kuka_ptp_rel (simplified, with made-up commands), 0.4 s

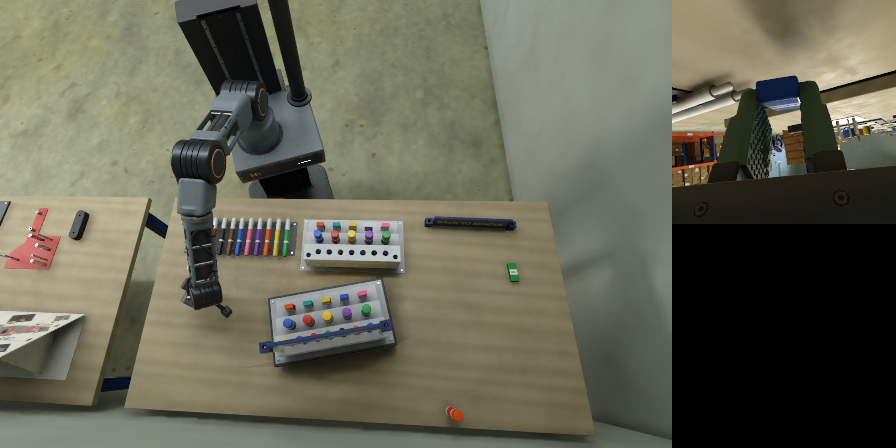R joints 23 60 74 -40 64 -48, 504 -302 921, -37 -47 -80, 76 -65 2, 23. Torso joints 590. Base. Camera 834 122 1934, -38 4 -92, 26 96 -6

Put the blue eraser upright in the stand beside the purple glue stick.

PTP_REL {A1 -2.98, A2 -17.04, A3 22.67, A4 12.96, A5 -13.16, A6 4.58}
GRIP(0.0)
